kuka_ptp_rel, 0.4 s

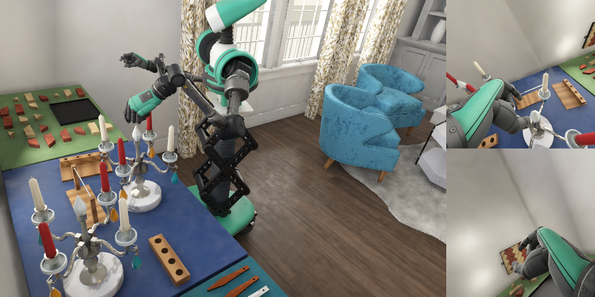R joints -16 29 15 125 16 -5 75, 497 -302 344, 81 57 -12, 53 -64 55, 14, tips 15 26 124, 15 68 126, 6 43 74, -10 40 66, -22 39 59. L joints 28 54 23 98 63 -98 24, 467 472 388, 12 -39 -91, -95 -32 1, 24, tips 15 -19 124, 15 -74 125, 6 -43 74, -10 -41 66, -21 -40 59. Torso joints 339. Base. Camera 492 1474 891, -28 -80 -52, -96 28 9

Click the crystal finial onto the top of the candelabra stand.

R: PTP_REL {A1 -0.07, A2 0.03, A3 0.06, A4 0.01, A5 0.04, A6 0.06, A7 0.03}
R: GRIP(14.6)
L: PTP_REL {A1 30.84, A2 4.70, A3 -20.27, A4 -20.78, A5 2.26, A6 -4.35, A7 -2.88}
L: GRIP(24.6)
